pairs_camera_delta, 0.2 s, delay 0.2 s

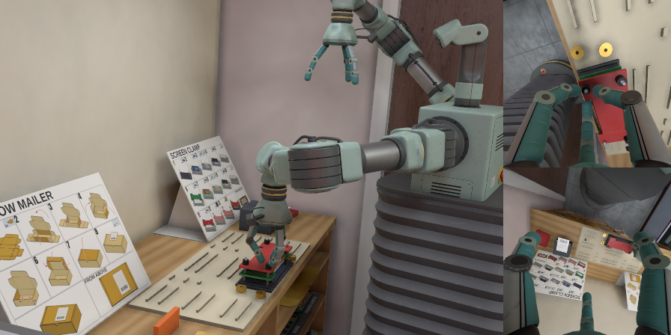R 240 -252 1618, -5 98 20, -53 14 -83, 142, tips 0 -82 147, 71 41 147, -71 41 147. L 43 218 1385, -6 98 20, -99 -7 8, 21, tips 0 18 147, 16 -9 147, -16 -9 146. Base. Camera 577, 6 -98 -20

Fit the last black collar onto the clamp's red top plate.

R: position x=+0 y=+0 z=+1 | L: position x=+12 y=-33 z=+82 rotation rx=-0.8 ry=+14.6 rz=+2.9 grip=-1 thumb thumb_x=+0 thumb_y=+0 thumb_z=+0 index index_x=+0 index_y=+0 index_z=+0 middle middle_x=+0 middle_y=+0 middle_z=+0 | base forward=+0 left=+0 turn_left=+0.0
